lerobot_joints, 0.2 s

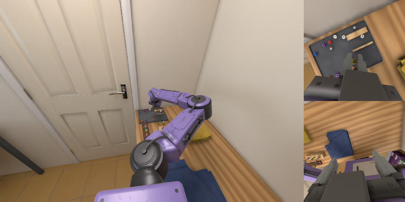R joints 148 2 83 62 88 145 -170, 355 47 496, 0 0 -100, 0 -100 0, 94. L joints 105 30 -84 97 122 -72 -54, 170 786 106, 14 41 -90, 86 -50 -9, 14. Torso joints 699. Base. Head 84 33. Camera 59 89 635, 9 83 -55, 99 -10 0
{"right_j1.pos": 148.4, "right_j2.pos": 2.0, "right_j3.pos": 82.9, "right_j4.pos": 62.1, "right_j5.pos": 87.7, "right_j6.pos": 145.5, "right_j7.pos": -170.4, "right_grip.pos": 100, "left_j1.pos": 105.3, "left_j2.pos": 29.7, "left_j3.pos": -84.1, "left_j4.pos": 97.0, "left_j5.pos": 121.8, "left_j6.pos": -72.2, "left_j7.pos": -54.5, "left_grip.pos": 15, "t1.pos": 698.7, "forward.pos": 0.0, "left.pos": 0.0, "turn_left.pos": 0.0, "pan.pos": 84.0, "tilt.pos": 33.1}

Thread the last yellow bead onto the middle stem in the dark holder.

{"right_j1.pos": 148.3, "right_j2.pos": 2.1, "right_j3.pos": 83.1, "right_j4.pos": 62.3, "right_j5.pos": 87.7, "right_j6.pos": 145.3, "right_j7.pos": -170.1, "right_grip.pos": 100, "left_j1.pos": 109.1, "left_j2.pos": 23.9, "left_j3.pos": -88.2, "left_j4.pos": 111.5, "left_j5.pos": 123.7, "left_j6.pos": -77.1, "left_j7.pos": -62.4, "left_grip.pos": 11, "t1.pos": 699.0, "forward.pos": 0.0, "left.pos": 0.0, "turn_left.pos": 0.0, "pan.pos": 84.0, "tilt.pos": 33.0}
